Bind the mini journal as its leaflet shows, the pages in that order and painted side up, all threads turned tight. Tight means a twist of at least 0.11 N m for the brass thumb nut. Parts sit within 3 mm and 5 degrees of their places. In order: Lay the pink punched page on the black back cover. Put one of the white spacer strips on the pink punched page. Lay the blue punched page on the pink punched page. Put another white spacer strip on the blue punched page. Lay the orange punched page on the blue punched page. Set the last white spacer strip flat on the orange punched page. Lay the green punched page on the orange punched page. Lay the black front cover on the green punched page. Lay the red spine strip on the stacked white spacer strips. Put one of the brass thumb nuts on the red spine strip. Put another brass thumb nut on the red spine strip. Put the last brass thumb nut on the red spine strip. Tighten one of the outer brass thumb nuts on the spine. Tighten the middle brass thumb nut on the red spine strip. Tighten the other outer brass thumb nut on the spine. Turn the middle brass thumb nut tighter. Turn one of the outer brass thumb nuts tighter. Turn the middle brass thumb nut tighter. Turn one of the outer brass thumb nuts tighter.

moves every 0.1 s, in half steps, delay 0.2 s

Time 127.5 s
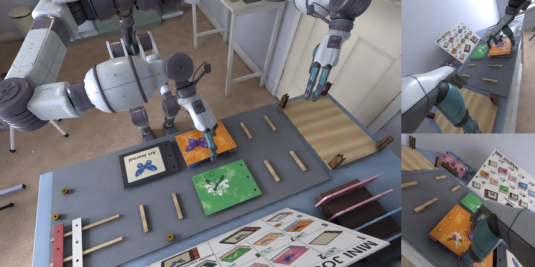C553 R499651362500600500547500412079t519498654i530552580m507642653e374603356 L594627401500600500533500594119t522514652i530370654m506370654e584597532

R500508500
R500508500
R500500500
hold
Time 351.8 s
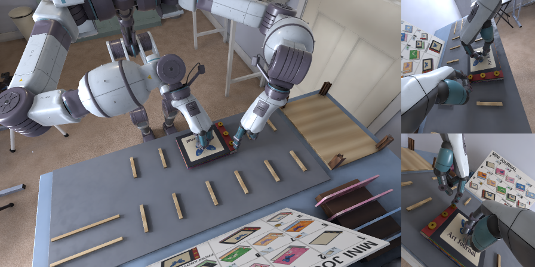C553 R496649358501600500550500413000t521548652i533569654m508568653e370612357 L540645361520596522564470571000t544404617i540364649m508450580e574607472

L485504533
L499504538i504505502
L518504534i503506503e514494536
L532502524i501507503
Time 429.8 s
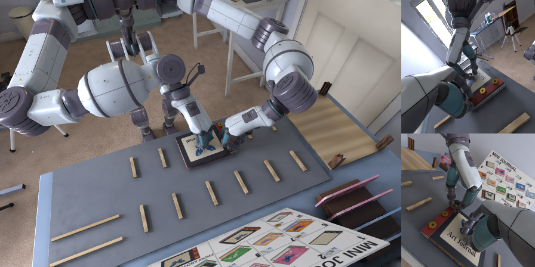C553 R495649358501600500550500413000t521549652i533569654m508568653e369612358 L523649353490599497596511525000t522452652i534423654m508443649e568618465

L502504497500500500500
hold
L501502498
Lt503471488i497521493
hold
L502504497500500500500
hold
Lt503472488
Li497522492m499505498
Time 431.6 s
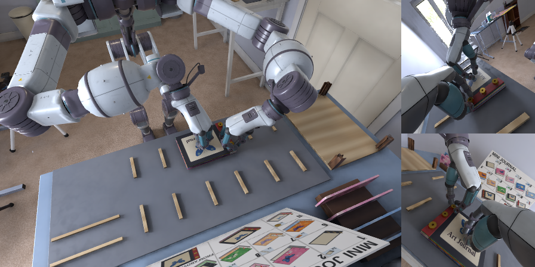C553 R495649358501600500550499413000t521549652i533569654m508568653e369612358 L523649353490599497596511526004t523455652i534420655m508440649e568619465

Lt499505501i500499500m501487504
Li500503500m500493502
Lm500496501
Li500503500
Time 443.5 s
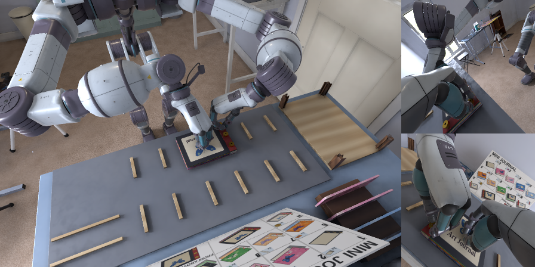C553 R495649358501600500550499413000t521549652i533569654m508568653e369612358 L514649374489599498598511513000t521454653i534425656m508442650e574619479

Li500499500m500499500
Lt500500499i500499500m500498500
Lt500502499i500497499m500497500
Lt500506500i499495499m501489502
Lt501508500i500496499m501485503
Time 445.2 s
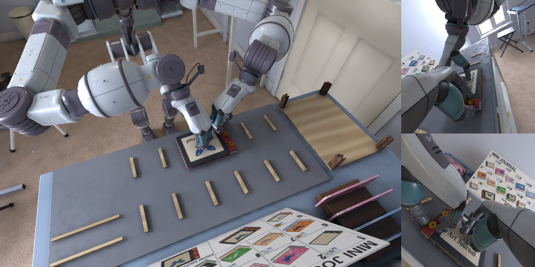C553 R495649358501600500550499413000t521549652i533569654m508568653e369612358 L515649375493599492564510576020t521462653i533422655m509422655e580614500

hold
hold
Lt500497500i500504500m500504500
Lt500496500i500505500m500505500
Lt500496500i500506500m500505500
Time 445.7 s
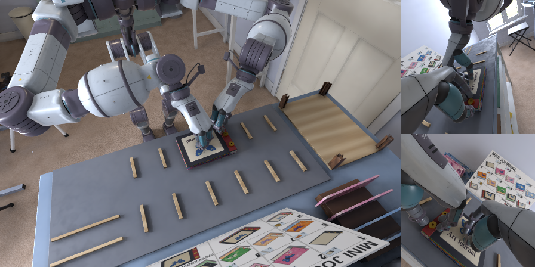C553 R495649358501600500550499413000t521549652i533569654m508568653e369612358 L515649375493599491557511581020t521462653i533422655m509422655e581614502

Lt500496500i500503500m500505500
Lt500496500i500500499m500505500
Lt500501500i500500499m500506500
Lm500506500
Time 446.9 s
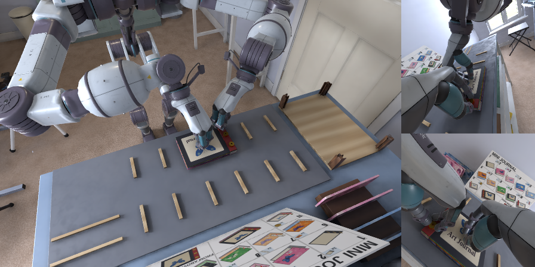C553 R495649358501600500550499413000t521549652i533569654m508568653e369612358 L515649375493599491557511581002t521455653i534426655m509439651e581614502

Lt505472488i497518493m499505497
L501504496500508500500t505471487m500505497
L500504493500522500500t506470487i496520492m500506497
L500504493500534500500t506471488e497502476
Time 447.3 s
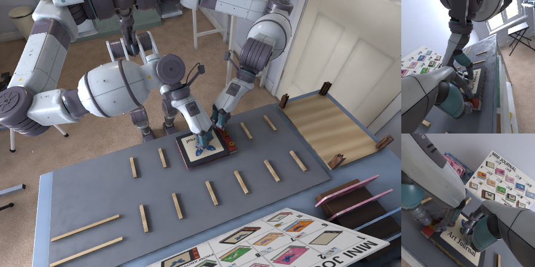C553 R495649358501600500550499413000t521549652i533569654m508568653e369612358 L515649375493599491558511581000t520453652i535426655m508441649e581614502

L500504493500538500500
L500504493500534500500
L500504493502524501500
L499504494502516501500
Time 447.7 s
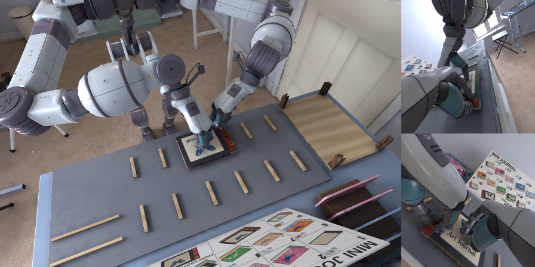C553 R495649358501600500550499413000t521549652i533569654m508568653e369612358 L515649375492599492574512566000t521453652i534426655m509442649e580614498

L499504494502514501500t505470488i497522492
L499504494500514500500
L499506494500514500500
L499506494501518498500t506469487m499506497
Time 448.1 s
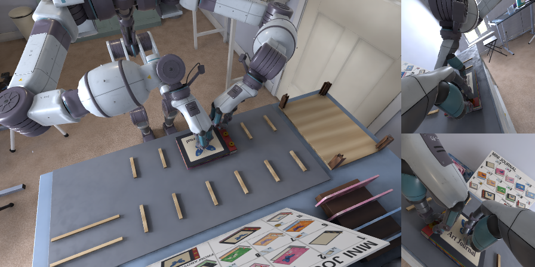C553 R495649358501600500550499413000t521549652i533569654m508568653e369612358 L515649374490599493582512556000t521453652i535426655m509442649e579616495

L498506496503528499500
L499506494502530501500i494522491m499507497
L499508494502524501500
L499508497502516501500t506471488i494521492m499506497e495498482
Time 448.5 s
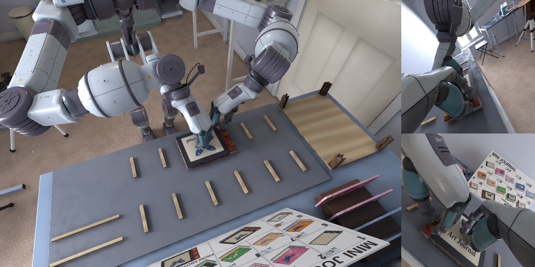C553 R495649358501600500550499413000t521549652i533569654m508568653e369612358 L515648374490599495590511543000t521453652i536427655m509442650e578617490

L499514497501514498500t503475490i497511496m498507497
L502516497501514498500t502476490
L502516497503512499500t502476489i498511495m498508496
L502516497502518501500t502476489i497512495m499509496
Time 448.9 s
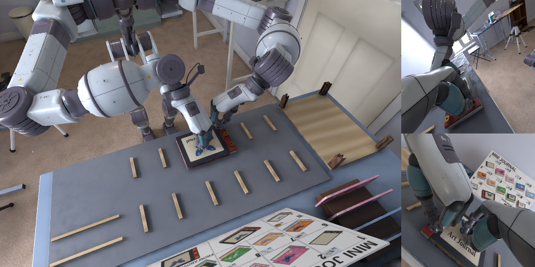C553 R495649358501600499550499413000t521549652i533569654m508568653e369612358 L514647374489599496594511532000t523447651i533435653m509440651e577617486

L501516496502528501500t502475488m499509495
L501516496502528501500
Li498513494
L502516497501504498500
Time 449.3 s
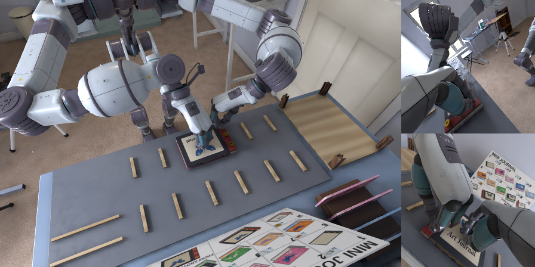C553 R495649358501600499550499413000t521549652i533569654m508568653e369612358 L514647374488599498598512517000t524446651i533434654m510441651e575618481

hold
hold
L501510498t500478489i497511495m497506496
L501502498t499493496i499502498m499497499
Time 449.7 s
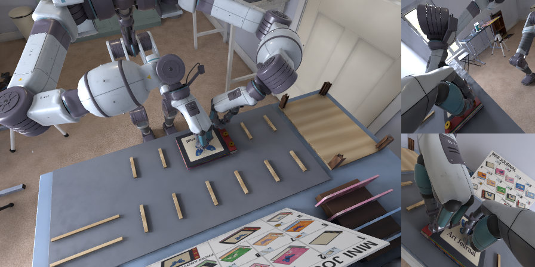C553 R495649358501600499550499413000t521549652i533569654m508568653e369612358 L514647374489599498598511514000t525446651i534434653m510441651e574618479

L501498498t497510501i501491501m500486502
L502492497t498517502i501488501m501486502
L502490497500496500500t498516503m501484504
L502494497500490500500i499494501m500490502
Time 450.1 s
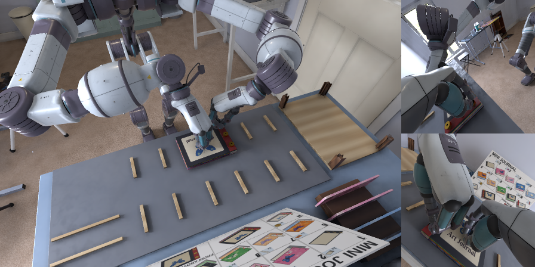C553 R495649358501600500550499413000t521549652i533569654m508568653e369612358 L514647374489599499598511514000t523449651i534430653m509434652e574618479

L503498499500480500500e511490524
L503500499500472500500
L503502499500464500500
L504504501500460500500
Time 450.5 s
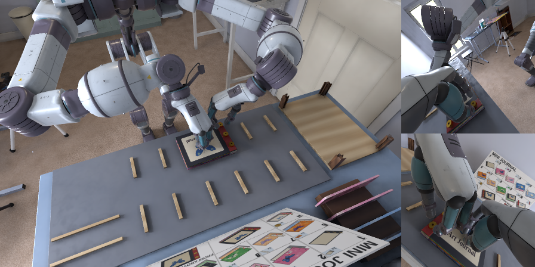C553 R495649358501600500550499413000t521549652i533569654m508568653e369612358 L514645374490599497597511524021t522462653i533421655m509421654e575616481

L504504501499460502500
L503502499499460502500
L503504499499460502500e513486542
L503504499499460502500
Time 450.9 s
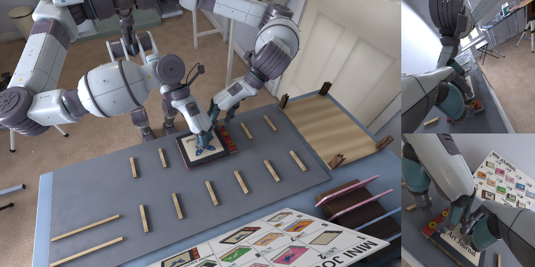C553 R495649358501600500550499413000t521549652i533569654m508568653e369612358 L515645374491599495586511550021t522463653i533421655m509421654e578615490

L503504499500462500500
L502506501500464500500
L503508499497468501500
L503510499497476501500
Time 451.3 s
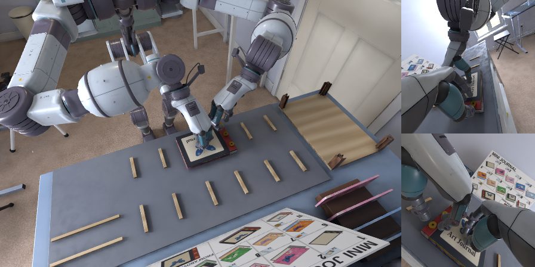C553 R495649358501600500550499413000t521549652i533569654m508568653e369612358 L515645374492599493569511572021t522463653i533421655m509421654e580613497

L501512498500486500500
L501512496
L501514496
L502514497
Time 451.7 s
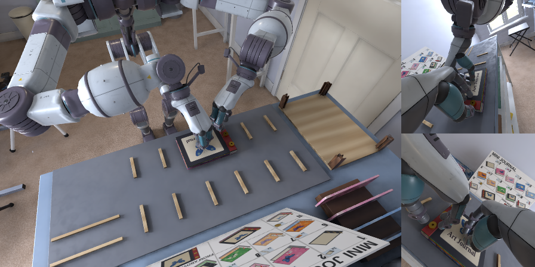C553 R495649358501600500550499413000t521549652i533569654m508568653e369612358 L515646375493599491557511581021t522463653i533421655m509421654e581612501

L503512499
L501510498
L502508497
L502508497
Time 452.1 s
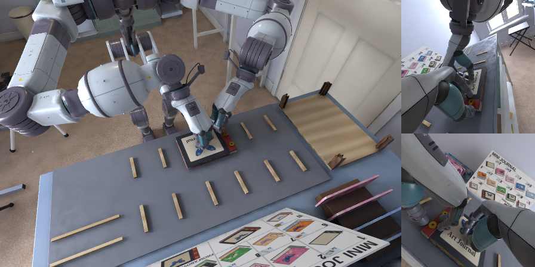C553 R495649358501600500550499413000t521549652i533569654m508568653e369612358 L515648375493599491557511581021t522463653i533421655m509421654e581613502

hold
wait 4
L499504497t500495500i500504500m500503500
Lt500494500i500506500m500505500
Lt500494500i500506500
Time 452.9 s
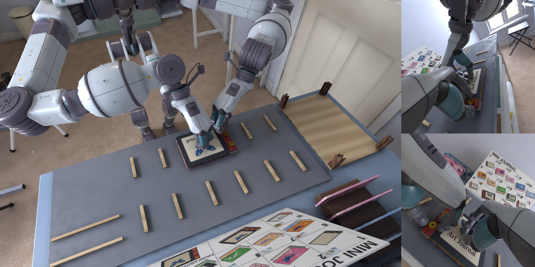C553 R495649358501600500550499413000t521549652i533569654m508568653e369612358 L515649375494599491557511581021t522463653i533421655m509421654e581613502

L501504496500504500500t500495500i500506500m500505500
L501504496500516500500t500500499i500501499m500505500
L501504496503530499500t500500499m500505500e497500479
L502504494502538501500m500505500
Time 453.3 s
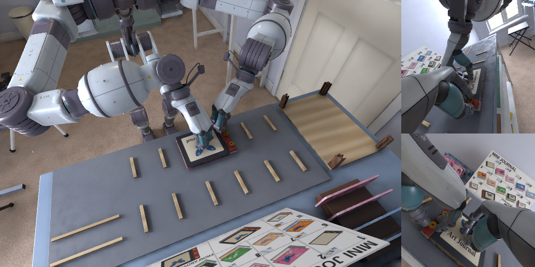C553 R495649358501600500550499413000t521549652i533569654m508568653e369612358 L515649375494599491558511581012t522459654i534426655m509426654e581613502

L502502494500538500500m500505500
L502502494500538500500m500502500
L502502494502536501500t501487496i499506498m499504497
L502502494502524501500t502475491i498512496m499508494
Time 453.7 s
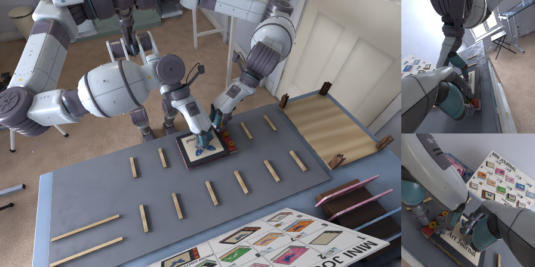C553 R495649358501600500550499413000t521549652i533569654m508568653e369612358 L514649374492599492576511564010t522460653i534425655m509432654e580614497

Lt504467487i497516494m499512493
Lt504470488
Li497517494
L499502494500502500500i497519494m499506498
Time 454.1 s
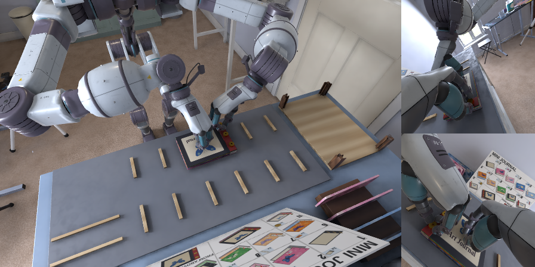C553 R496649358501600500550499413000t521549652i533569654m508568653e369612358 L515649374490599494586511550000t520454652i533426654m508440649e579616492

L499502494500514500500i497519493
L499502494500528500500t506471488i497520492m499506497e492500468
L499502494502534501500
L499502494503536499500
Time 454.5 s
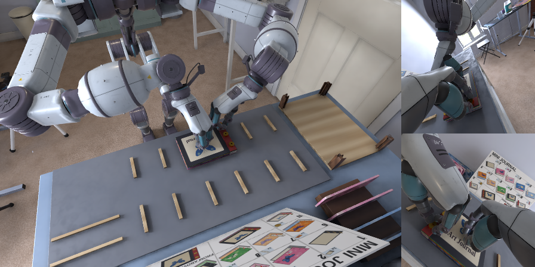C553 R495649358501600500550499413000t521549652i533569654m508568653e369612358 L515649374490599494588511547000t520454652i533426655m509442650e578616491

L497504493503538499500
L499504494501536498500t505470488i497521492m498506497
L499502494500522500500
hold
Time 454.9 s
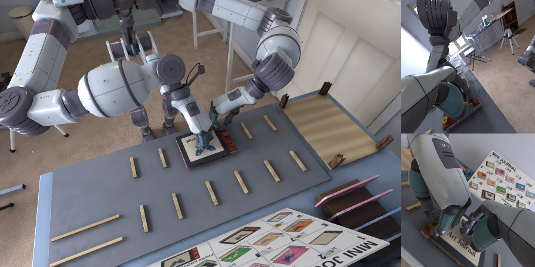C553 R495649358501600500550499413000t521549652i533569654m508568653e369612358 L514649374489599497597511523000t521454652i533426655m509442650e576617483

hold
L501502498500500500500
hold
hold
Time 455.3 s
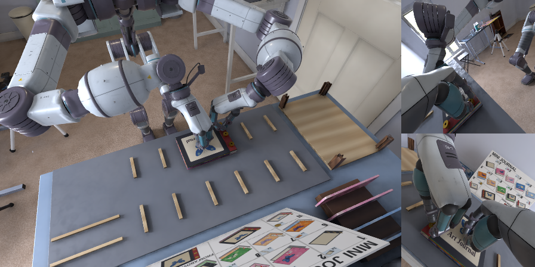C553 R495649358501600500550499413000t521549652i533569654m508568653e369612358 L514649374489599498598511513000t521454652i535426655m507445649e574618479

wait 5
Lt505472489
Lt502486496i498510497m500502499
Lt500500499i500500501m500499500
Lt500500499i500499500
L502504497t500500499m500499500
Lt500499500i500499499m500499500
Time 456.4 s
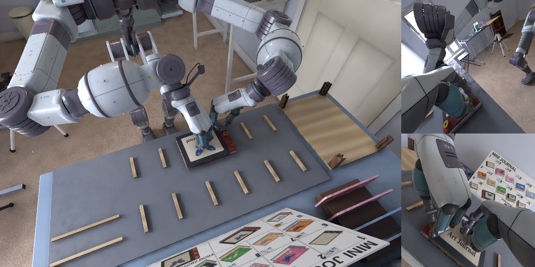C553 R495649358501600500550499413000t521549652i533569654m508568653e369612358 L514649374489599497598512513001t521455653i535424656m507444649e575618480

Lt500501500i500499499m500498500
Lt500505500i500495499m500493501
Lt500508500i499494499m500484503
Lt500506501i499496500m501483505
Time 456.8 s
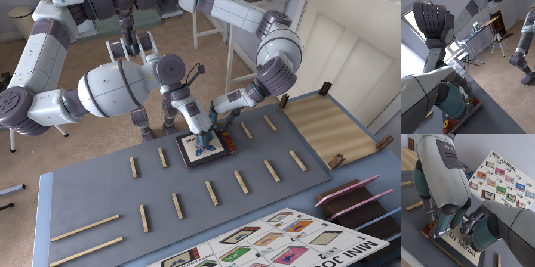C553 R495649358501600500550499413000t521549652i533569654m508568653e369612358 L514649374489599498598512513003t521457652i535423655m507442649e574618480

Lt500502501i499501500m502487504
L501504498503488499500i500503500m502493502
L500504500503472499500i500503500
L500504500500452500500i500502500
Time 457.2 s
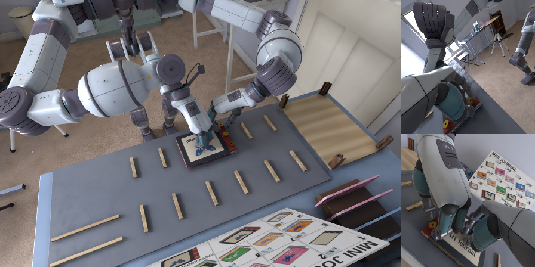C553 R495649358501600500550499413000t521549652i533569654m508568653e369612358 L514649374489599498598511514020t521463653i534419655m508425654e574618480

L503504499500434500500
L503504502500424500500e525482579
L503502502497424501500
L503500502497438501500m500499501
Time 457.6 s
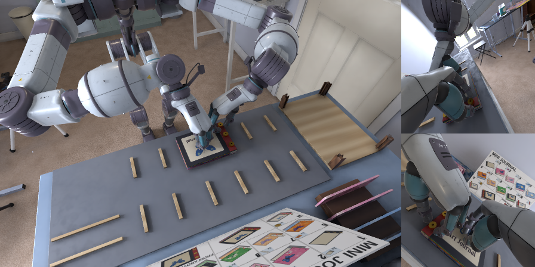C553 R496649358501600500550499413000t521549652i533569654m508568653e369612358 L514650374491600496586510550020t521462653i534422654m509422654e578617489

L502500501497456501500
L501502498497474501500
hold
L501504498499498502500
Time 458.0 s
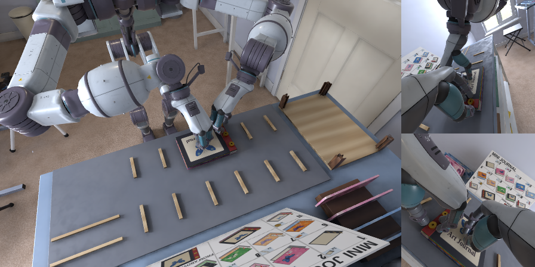C553 R495649358501600500550499413000t521549652i533569654m508568653e369612358 L515649375494599492560510580020t521462653i534422654m509422655e581613500

hold
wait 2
Lt500497500i500502500m500503500
Lt500494500i500505500m500506500
hold
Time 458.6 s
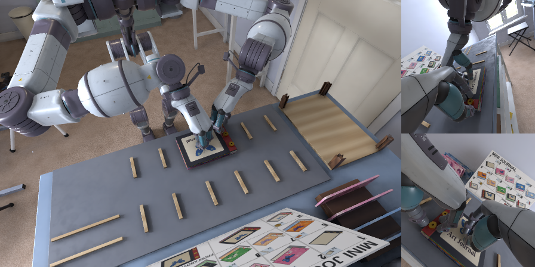C553 R495649358501600500550499413000t521549652i533569654m508568653e369612358 L515649375493599491558511581020t521462653i534422654m509422655e581613502

Lt500495500i500505500m500506500
Lt500500499i500501500m500506500
Lm500506500
Lm500506499
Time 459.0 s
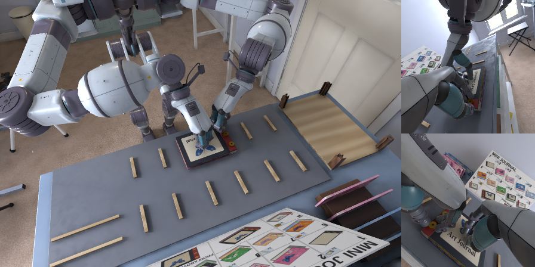C553 R495649358501600500550499413000t521549652i533569654m508568653e369612358 L515649375493599491558511581010t521458654i534426655m509429655e581613502

Lt501490498i499505499m500503498
L502504497t502477493i498511496m499507495
Lt504467488i497516494m499511493
Lt504467487i497517493m499510494
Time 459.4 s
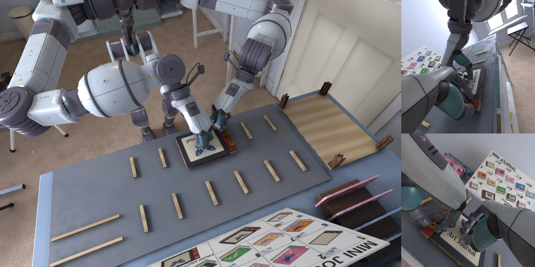C553 R495649358501600500550499413000t521549652i533569654m508568653e369612358 L515649375493599491558511581006t521457653i534427655m509435654e581613502

Lt505469487i496519493
Li496520493m499505498
hold
hold
L500502493500506500500i496520492e500494493
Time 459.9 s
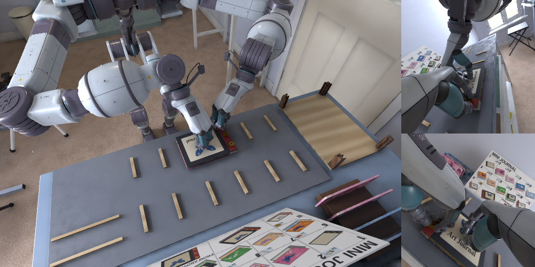C553 R495649358501600500550499413000t521549652i533569654m508568653e369612358 L515649375493599491557511581000t520454652i534426655m508442649e581613502

L500504493500510500500
L500502493500512500500
L500502493500512500500
L500504493500512500500
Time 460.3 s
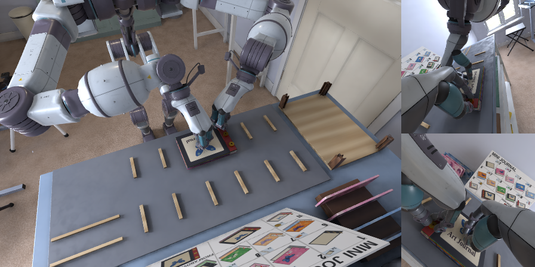C553 R495649358501600500550499413000t521549652i533569654m508568653e369612358 L515649375493599491560511579000t520454653i533426655m507443650e581613501

L500504493500512500500
L500502493502512501500
L500502493502512501500
L500504493500512500500
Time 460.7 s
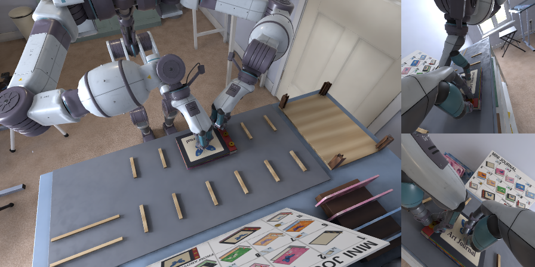C553 R495649358501600500550499413000t521549652i533569654m508568653e369612358 L515649375493599491566511574000t521454653i533426655m507443649e581613500

L500504493500512500500
L500502493500512500500
L500502493500512500500
L499504494500512500500
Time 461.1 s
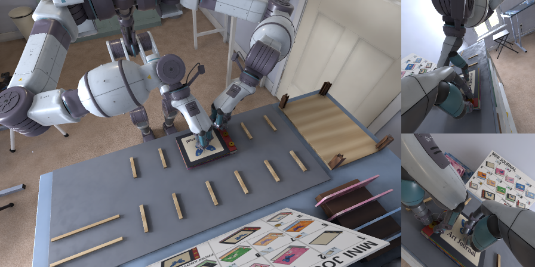C553 R495649358501600500550499413000t521549652i533569654m508568653e369612358 L515649375492599492572511568000t521454653i533426655m507443649e580614498

L499502494500512500500
L500502493500514500500
L500504493500514500500
L500502493502512501500
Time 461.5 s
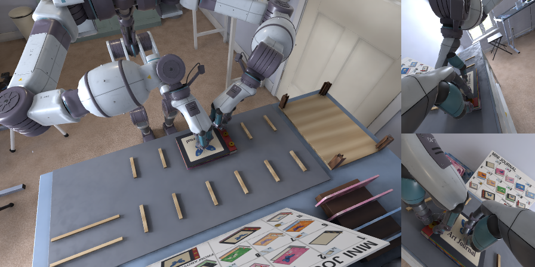C553 R495649358501600500550499413000t521549652i533569654m508568653e369612358 L515649375492599493577511562000t521454653i533426655m507443649e580615496

L499502494502514501500
L497504493500522500500e493502474
L498504492500528500500
L497502493500524500500
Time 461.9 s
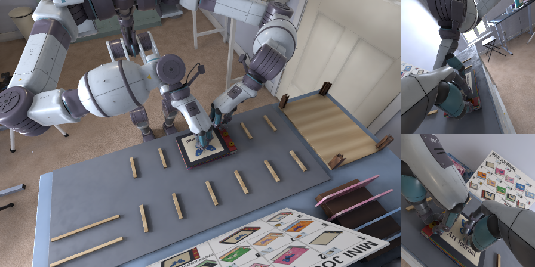C553 R495649358501600500550499413000t521549652i533569654m508568653e369612358 L515649375491599494583511555000t521454653i533426655m507444649e579616494

L497502493500518500500
L499502494500514500500
L499502494502512501500
L499502494502512501500t503470488i497522491m500503498
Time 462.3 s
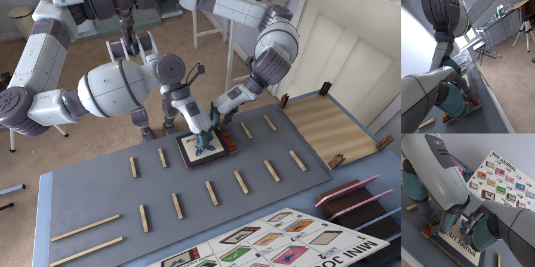C553 R495649358501600500550499413000t521549652i533569654m508568653e369612358 L515649374490599495590511541000t521454653i533426655m507444649e578616489

L497502493500512500500
hold
hold
L502502497500500500500
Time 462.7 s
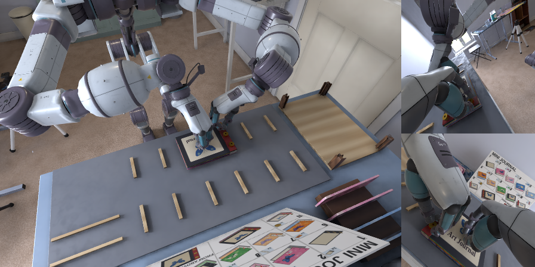C553 R495649358501600500550499413000t521549652i533569654m508568653e369612358 L515649374489599496593511534000t522454653i534426655m508444649e577617487

hold
hold
hold
hold
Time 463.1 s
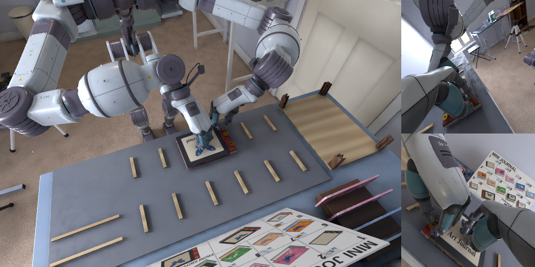C553 R495649358501600500550499413000t521549652i533569654m508568653e369612358 L515649374490599496593511534000t522454653i534425655m508444649e577617487

L502502497500500500500
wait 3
Lt502481493i497515495m500502499
Lt500495499i499504499m500501500
Lt500501500i500499500m500499500
hold
